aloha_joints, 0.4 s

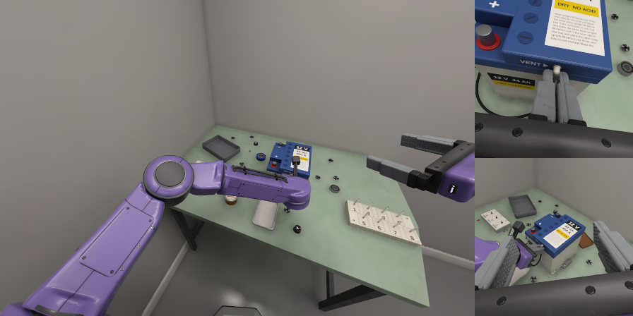R joints 145 112 80 140 78 71 -23, 417 -315 447, 87 39 -31, 47 -85 26, 94. L joints 102 -12 66 76 29 67 77, 578 -200 168, 78 -25 -57, -31 -95 0, 6. Torso joints 791. Base. Camera 134 4 664, 75 4 -66, 6 -100 0
[1.782, -0.205, 1.158, 1.333, 0.504, 1.166, 1.337, 0.07, 2.534, 1.963, 1.393, 2.445, 1.355, 1.242, -0.403, 1.00, 0.791, 0.000, 0.000, 0.000]

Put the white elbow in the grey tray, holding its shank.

[1.817, -0.175, 1.155, 1.440, 0.476, 1.217, 1.383, 0.00, 2.537, 1.963, 1.398, 2.451, 1.355, 1.248, -0.399, 1.00, 0.791, 0.000, 0.000, 0.000]
